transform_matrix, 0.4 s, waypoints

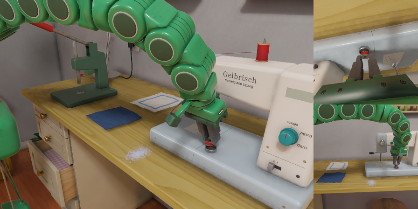R 657 567 893, -5 41 -91, -99 -11 0, 18. Camera 1031 102 1217, -74 56 -38, 61 79 0
matrix: 0.098 -0.994 -0.045 0.657 -0.906 -0.108 0.410 0.567 -0.413 0.001 -0.911 0.893; gripper: 0.018

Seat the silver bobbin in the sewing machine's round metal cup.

matrix: 0.097 -0.994 -0.045 0.658 -0.906 -0.107 0.410 0.569 -0.413 0.000 -0.911 0.893; gripper: 0.015
